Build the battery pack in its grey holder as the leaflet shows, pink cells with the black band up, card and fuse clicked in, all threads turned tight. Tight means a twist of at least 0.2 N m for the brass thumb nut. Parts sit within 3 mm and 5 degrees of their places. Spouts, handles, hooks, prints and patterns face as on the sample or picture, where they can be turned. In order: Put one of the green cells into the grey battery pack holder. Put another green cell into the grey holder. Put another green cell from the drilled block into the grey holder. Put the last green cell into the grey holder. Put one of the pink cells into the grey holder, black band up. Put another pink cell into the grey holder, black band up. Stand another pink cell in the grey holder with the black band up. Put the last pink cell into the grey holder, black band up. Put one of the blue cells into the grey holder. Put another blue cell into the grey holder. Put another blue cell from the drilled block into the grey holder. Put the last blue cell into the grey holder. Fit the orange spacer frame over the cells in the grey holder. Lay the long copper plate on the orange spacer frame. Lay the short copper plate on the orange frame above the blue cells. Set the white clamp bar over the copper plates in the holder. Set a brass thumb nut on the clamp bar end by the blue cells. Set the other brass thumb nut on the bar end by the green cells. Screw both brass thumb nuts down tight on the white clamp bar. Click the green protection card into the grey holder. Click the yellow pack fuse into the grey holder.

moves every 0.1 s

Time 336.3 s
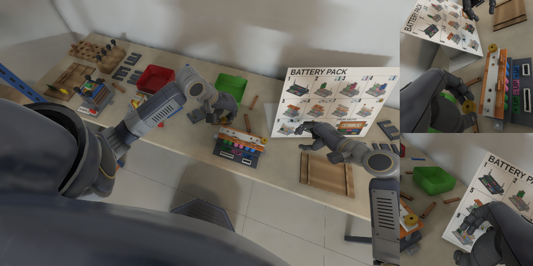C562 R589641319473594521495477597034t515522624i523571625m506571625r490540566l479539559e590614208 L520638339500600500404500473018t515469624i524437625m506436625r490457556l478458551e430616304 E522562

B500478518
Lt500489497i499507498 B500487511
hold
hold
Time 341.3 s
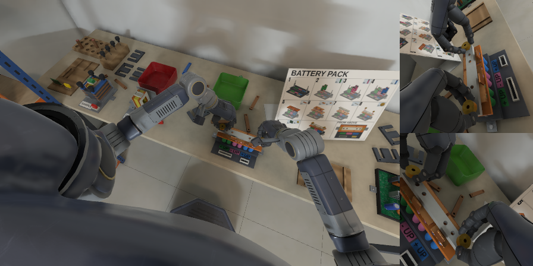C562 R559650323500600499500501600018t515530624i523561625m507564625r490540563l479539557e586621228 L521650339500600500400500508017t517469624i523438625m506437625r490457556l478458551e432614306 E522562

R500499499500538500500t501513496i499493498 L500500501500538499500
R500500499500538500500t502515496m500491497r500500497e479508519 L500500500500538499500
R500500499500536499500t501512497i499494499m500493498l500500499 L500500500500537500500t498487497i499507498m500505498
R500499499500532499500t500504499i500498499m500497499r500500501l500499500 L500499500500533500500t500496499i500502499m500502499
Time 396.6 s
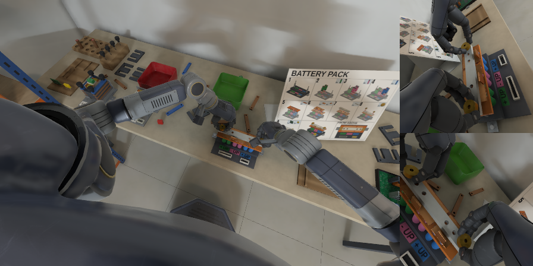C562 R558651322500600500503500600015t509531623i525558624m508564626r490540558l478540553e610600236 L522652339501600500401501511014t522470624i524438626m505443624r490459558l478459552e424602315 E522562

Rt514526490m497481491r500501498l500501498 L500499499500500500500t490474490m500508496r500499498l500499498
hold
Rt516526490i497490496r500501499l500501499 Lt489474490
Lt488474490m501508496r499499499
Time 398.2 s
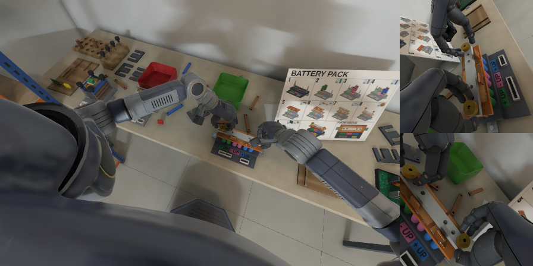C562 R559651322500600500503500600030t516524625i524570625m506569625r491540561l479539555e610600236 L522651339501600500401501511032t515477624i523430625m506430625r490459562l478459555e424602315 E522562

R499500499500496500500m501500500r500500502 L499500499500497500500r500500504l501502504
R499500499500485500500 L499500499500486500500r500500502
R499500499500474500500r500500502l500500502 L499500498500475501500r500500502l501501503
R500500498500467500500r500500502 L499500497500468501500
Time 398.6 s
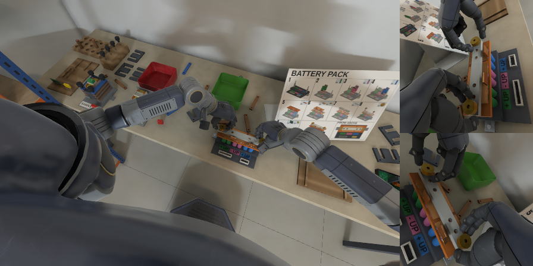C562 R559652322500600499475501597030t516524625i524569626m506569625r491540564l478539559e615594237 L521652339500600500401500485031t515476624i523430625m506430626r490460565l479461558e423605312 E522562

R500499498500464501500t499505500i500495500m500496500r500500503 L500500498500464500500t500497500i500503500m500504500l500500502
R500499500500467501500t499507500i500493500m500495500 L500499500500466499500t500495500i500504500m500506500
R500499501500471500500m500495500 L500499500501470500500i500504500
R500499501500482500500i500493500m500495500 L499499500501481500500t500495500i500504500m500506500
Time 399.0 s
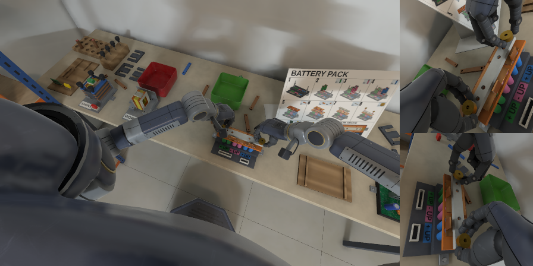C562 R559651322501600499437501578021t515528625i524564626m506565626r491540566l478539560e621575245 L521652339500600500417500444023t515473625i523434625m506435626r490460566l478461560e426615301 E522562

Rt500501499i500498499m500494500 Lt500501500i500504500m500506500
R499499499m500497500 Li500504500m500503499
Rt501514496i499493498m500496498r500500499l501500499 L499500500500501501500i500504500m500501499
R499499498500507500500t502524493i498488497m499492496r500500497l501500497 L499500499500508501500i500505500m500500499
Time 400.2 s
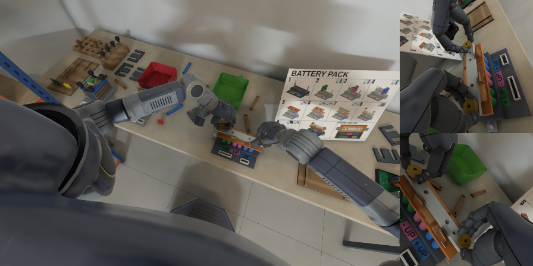C562 R559651322500600499501501600015t506531624i525559625m507563625r490540559l479540553e612597237 L522652339500600500400500509015t521470624i524437625m506442624r490460561l479460555e423602315 E522562

Rt501499500i499502500m500501500l500500501 L500499497500505500500t498501500i501500500m500499500
Rt501498500i499503500m500502500 Lt498503500i500498500m500497500
Rt501497500i500504500m500504500 Lt498503500i500497500m500496500
Rt501497500i500504500m500505500 Lt499504500i500496500m500495500
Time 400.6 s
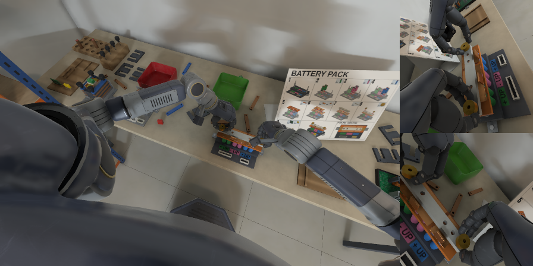C562 R559651323500600500503500600022t506528624i524563625m507566625r491540561l479540554e611598238 L522652339501600500401501512022t519473624i524434625m505438625r490460563l479460557e423600317 E522562

Rt505495500i500508500r500500502l500500502 Lt497504500i500496500m500491500r500500502l500500501
Rt506496500l500500503 Lm501491500l500500502
Rt506498500i499504500l500500503 Lt497501501m501495501r500500502
Rt504500500r500500502 Lr500500502
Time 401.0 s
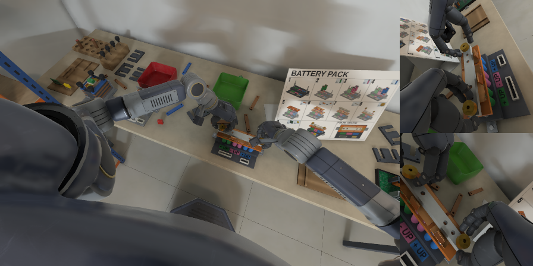C562 R559651323500600499503501600031t513524624i524569625m507569625r491540563l479540557e611598238 L522652339501600500401501512031t516477624i524431625m506430625r490460565l479460559e424600317 E522562

R499500499500499500500l500500502 L499499499500499500500t499499500l500500501
R499500498500489500500r499500502 L499499499500489500500
R499500498500477500500t501500500r499500502e518471503 L499500499500477500500
R500500499500469501500l500500501 L500500499500470500500t499500500
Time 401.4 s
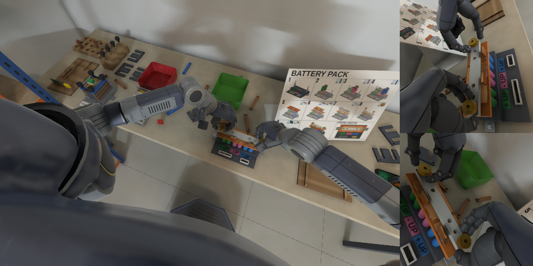C562 R558652322501600499480501598030t514524624i523569625m507569625r490540565l478540559e615592238 L521652339500600500401500488030t516476624i524431625m506430626r490460566l479460559e422602314 E522562

R500500498500465501500 L500500499500466501500
R500499499500466501500t501504500i500496500m499495500 L500499500500466500500t499496500i500505500m500506500
R501499500500470500500 L500499500500469500500t500495500
R501498501501478500500i500496500m500495500 L499499500500477500500t500495500i499505500m500506500
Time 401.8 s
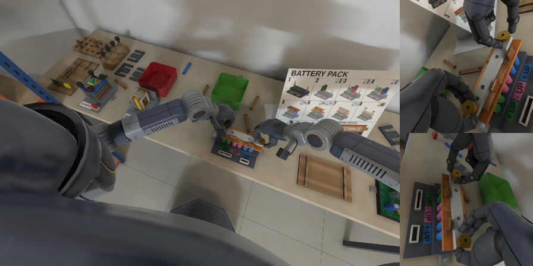C562 R559652322501600499437501578023t515527624i523566625m506565625r490540566l478540559e621571247 L521652338500600499417500444023t515473624i524435625m506435626r490460566l479460559e424612304 E522562

R499498500501489501500t500503500i500496500m500495500 L499499500501489500500t500501500i499505500m500506500
Ri500496500m500495500 L499499499501497500500t500501500i500505500m500506500
Rt500499500i500496500m500495500 Li500503500m500501499
R499500499499504500500i500496500m500500499 L499500499500504500500t501488497i499504498m500505497r500500499l500500499
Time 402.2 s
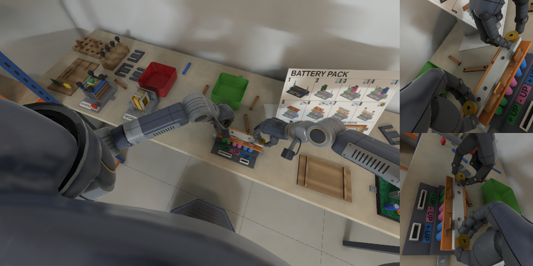C562 R558651323500600500433500574021t515527624i523562625m506562626r490540566l478540559e621570248 L521652339501600500420501440021t515474625i524438626m506438626r490460566l479460559e425614301 E522562

R499500498499512499500t500501500i501500500m500498499 L499500499500512500500t502477493i498509496m499510494r500500497l500500498
R499500498500520499500t501513497i500497498m500494497r500501499l501500499 L499500499500520500500t503469488i498513494m499515493l501500497
R499500498500526500500t502523493i498491496m499487495r500500497l501500497 L499499499500526500500t502473490i498512495m499513494r500500497
R500500498500529500500t503530489i497487495m499483493 L500499499500530500500i498513495r500500497l501499498
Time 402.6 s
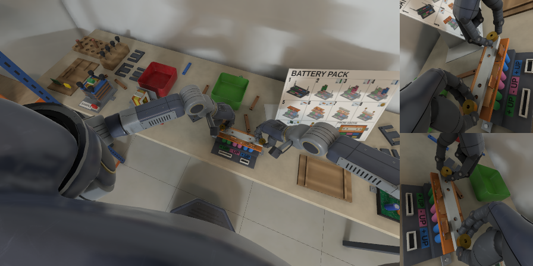C562 R559651322500600499455501589018t513529624i524561624m506563626r490540565l479540558e621575245 L521652339500600500407500463016t519470624i524438625m506439625r490460563l479460557e422608308 E522562

R500499499500530500500r500500497 L500499499500531500500t498473490i498515495m500513494l500500498
R501499500501529500500t507527490i498488496m499483492r500500497l501500498 L500499498500528500500t496473490r500500497l500500498
R501499500501526499500t510527490m499482492l501501498 L500499498500524499500t494474490r500500497l500500498
R501499500500519499500r500500497l500500498 L500499498500518499500
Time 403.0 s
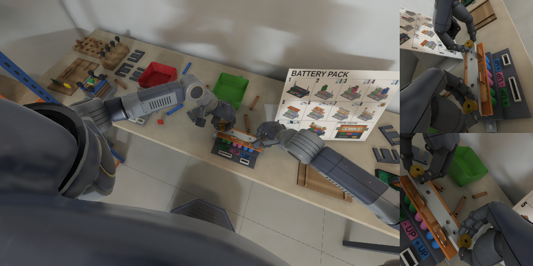C562 R558651322500600500499500600016t510530624i524560624m505562626r490540561l479540555e615593239 L522652339501600500400501507016t521470624i524438625m507440624r490460559l479460554e423600316 E522562

Rt512527490m500483492r500501497l500500498 L500499498500509500500t492474489m499511495r500499497l500499498
R501499499 L499499498500503500500
Rt511528489r500501498l500501498
Lt493474490i497514495r499499499l500499498
Rt505516495i498493497m500491496l500500499 L500499499t496485495i498508497m500507497r500499500l500500499
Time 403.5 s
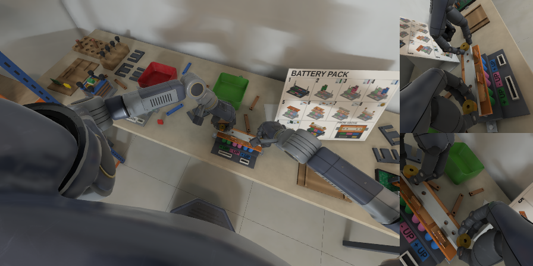C562 R559651322500600499502501600016t512530624i524560625m506562626r490541558l478541553e613595239 L521652338501600500401501512016t519470624i524438625m506440625r490459557l478459552e423599317 E522562

Rt500501500i500499500m500499500r500500501l500499501 Lt500499500i500501500m500501500r500500501l500500501
Rt500498500i500501500m500501500 Lt500501500i501499500m500499500r500501501
R500499499500501500500t500497500i500502500m500502500 Lt500502500i501497500m500497500l500500501
Rt500497500i500503500m500503500 Lt499503500i500496500m500496500
Rt501495500i500506500m500506500r500500501l501500501 Lt498505500i500494500m500493500r500500501l500501501
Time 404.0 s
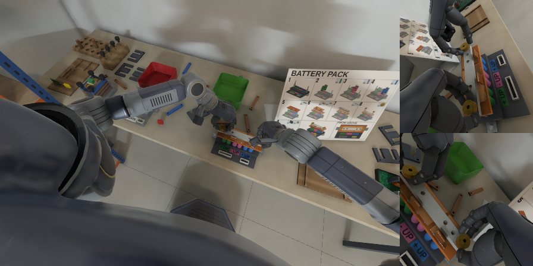C562 R559651323500600499503501600023t512526624i525563625m506565626r490541559l478540554e613595239 L521652339501600500401501512023t520473624i525435625m506436625r490459558l478459553e423599317 E522562

Rt502497500i499506500r500500503l501499502 Lt496505500i499496500r500500502l500500502
Rm500503499r500500504l501499503 Lt497502500i499497500r500499505l501502503
Rt502501500r500500504l501499503 Lt497500500r500500504l501502503
Rr500501503l500500502 Lr500500504l501502503
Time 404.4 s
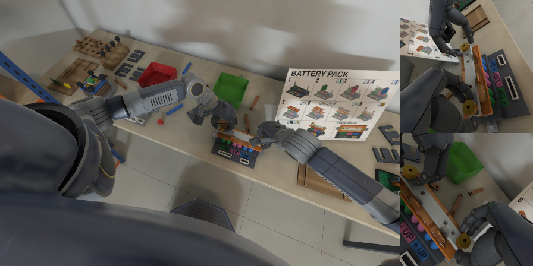C562 R559651323500600499503501600030t514524624i524569625m506569625r490540563l479539557e613595239 L521652339501600500401501512031t516476624i524431625m506431625r490459562l479461556e423599317 E522562

R499500499500494500500r500500502l500500502 L499499499500494500500
R499500499500483500500r500500502 L499499499500483500500r500500502l500500502
R500500498500473500500l500500502e518464507 L499500498500474501500r500500502
R500499498500468500500r500500502 L500500498500468501500
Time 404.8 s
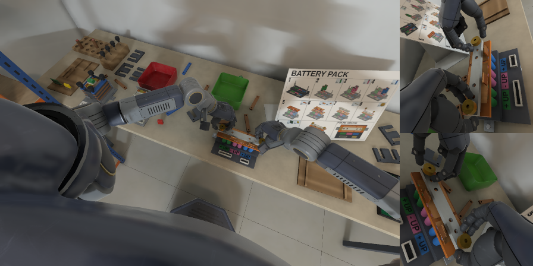C562 R559652322501600499474501596029t514524624i524569625m506569625r490540565l479539559e618587241 L521652339500600500401500483030t515476624i524431625m506431625r490459565l478462558e421602314 E522562

R500499499500467501500t501502500i500498500m501497500 L500500499500466500500t500497500i500503500m500503500r500500502l500499502
R500499500500470501500t501504500i500496500m501496500 L500499499500469499500t500495500i500505500m500505500
R500498500501474501500m500496500 L500499500500474500500i500505500
R500498500501481501500t500504500i500496500m500495500e499481513 L499499500501481500500t500496500i500505500m500505500
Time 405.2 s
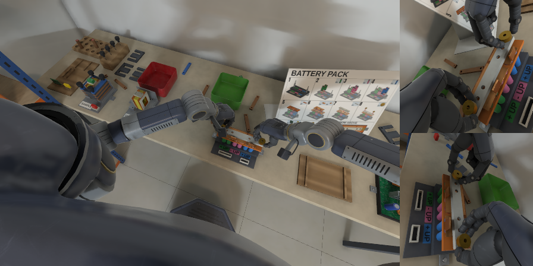C562 R559651322500600499436501577023t516527624i524565625m506565625r490540566l479539560e622567249 L521652339501600499418500443023t515473624i524435625m506435625r490459566l478461560e424611304 E522562

Rt500499500i500496500m500495500 L499500499501491500500t500501500i500505500m500505500
R499500499500498500500m500495500 Lt500501500i500505500m500505500
Ri500496500m500501500 Lt500499500i500501500m500501500
R499500499500504500500t500505499i500499500m500498499 L499500499500505501500t501486497i499505498m500504498r500500498l501500498
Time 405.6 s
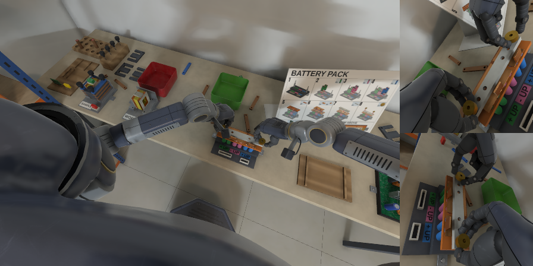C562 R559651323500600499434500575021t515526624i524562625m506563625r490540566l479539560e621565251 L521652339501600500420500440021t515474625i524438626m506438626r490459566l478461560e425613302 E522562

R499500498500513500500t501517496i499495498m499493497r500500498l500501498 L499500499500513501500t503475492i498510496m500509495r500500497e493486515
R498500498500520500500t502522494i498492497m499489496r500500497l501500497e500508496 L500500499500520500500t503469488i497514494m500513493l501500497
R498500498500524500500l501501497 L500499499500525499500t502479493i498511496m500509496r500500497l501500497
R499499499500527500500t504521493i499491497m500488495r500500497l501501497 L500499498500528500500t500481494m500507497r500500497
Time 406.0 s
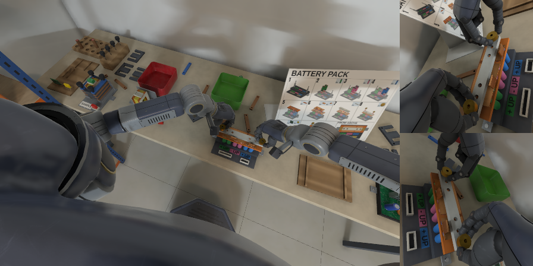C562 R559651322500600499459501591017t512529624i523560624m506563625r490540563l479539557e622570247 L521652339500600500405500468016t519470624i523437625m506441624r490459563l479460556e422606310 E522562

R500499499500529500500t506524492i499491497m500486494r500500497 L500499498500529500500t498478493i499514496m499508497l500500498
R501499500500529499500t508526491i499491497m499484493l500500498 L500499497500528500500t496476491i498516495m499508496r500500497l500500498
R501499500500526499500t509527490i498491497m498482492r500500497l500500498 L500499497500525499500t495474489i497517494m500509496l500500498
R501499499501520499500t507517495i499495498m499489495r500500499l500500499 L501499497499519499500t495484495i498510497m500505498r500500499
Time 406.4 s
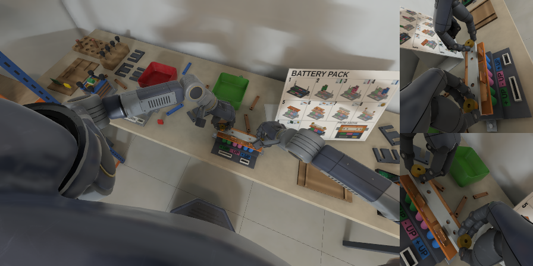C562 R558651322500600499498501600014t508531623i524558624m505563625r491540560l479540554e616589241 L521652339501600500400501506013t523468624i523437626m505443624r490460560l479460554e422598317 E522562

R501499499501510500500t503502500i499500500m501499500r500500501l500500501 L501499497499510500500t498498500i500502500m501500500r500500501l500500501
R502499499500503500500t503498500i500502500m501502500 Lt497502501i501499500m501497501
Rt503497500i500504500m501503500 Lt497504500i500498499m501496500
R501499499t503496500i500504500m501504500 L500499496500501500500t497504500i500497499m500495500r500500501
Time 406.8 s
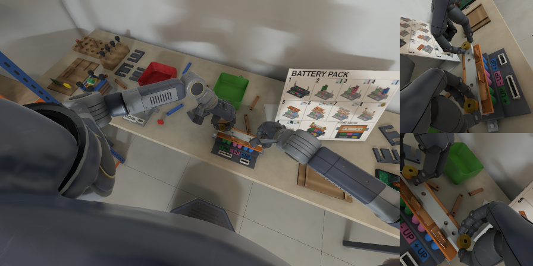C562 R559651322500600500503500600021t510528623i525562624m507565626r491540562l479540555e615592240 L521652339500600500401500511019t523471624i524434626m505441624r491460561l479460555e423597319 E522562

Rt501496500i499504500m501504500 Lt497505499i500496499m500491500r500500501l500500501
Lt495505500i500496500m501490501r500500502l500500502
Rt500499500 Lt495502500i500498500l501501502
R499500499500495500500t502500500i500502500m500502499r500500502l500500501e504491503 L499500499500495500500m501497501r500500502l501501502
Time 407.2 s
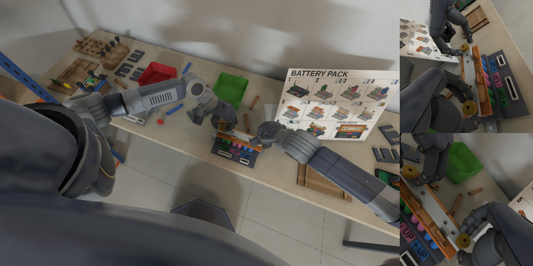C562 R559651323500600500502500600027t510525623i524565624m507569626r491540562l479540555e614592241 L521651339500600500401501511031t517476624i524431625m506430625r491460563l479461557e423597319 E522562

R499500500500484500500t503500501i500503501m499501500l500500502 L499500500500484500500t497500500r500500502l500500502
R499500499500474500500t504500501i500503501 L499500500500474501500l500500502
R500500498500469500500i500503501r499500502l500500502 L500500498500469501500r499500502
R499500497500467501500t502502500i500499500m500498499r499500503l500499503 L500499498500468500500t499499500i500501500m500502500
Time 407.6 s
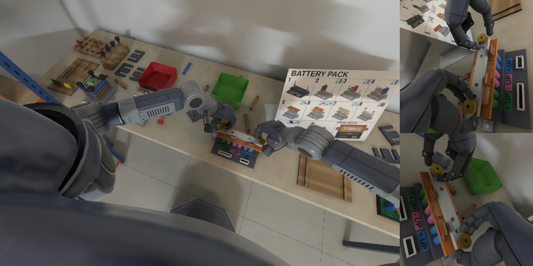C562 R558652322500600499463501593030t514525624i524568625m506570626r490540564l478540558e620579244 L521652338500600499404500472030t515476624i524431625m506430625r490460565l479461559e421601314 E522562

R500499499500471501500t501505500i500495500m500494499 L500499499500471499500t500496500i500504500m500505500
R501498501500476500500t501505500i500495500e500462522 L500499500501475500500m500505500
R500498501500480500500t500504500i500495500 L499500500501479500500t500496500i500504500m500505500
R499499499500488501500t500499500i500495500m500496500 L499500500500487500500t500501500i500504500m500505500
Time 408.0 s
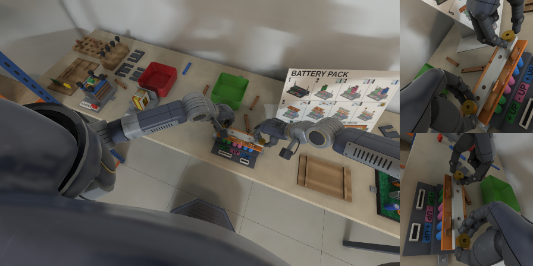C562 R559651323500600499434501575021t516527625i524563625m506564625r490540566l478539560e621562252 L521652338501600500420500441022t515473624i524435625m506436625r490460566l479461559e424610305 E522562

Ri500495500m500496501 L500499499i500504500m500505500
R499500499500499500500i499500500m500496501 Li500504500m500505500
R499500499500501500500t500507499i499497499m500499499 L500500499500502500500i500505500m500500499
R499500498500508500500t501518495i498492497m499495497r500500498l501500498e500500500 L499500499500509500500i500505500
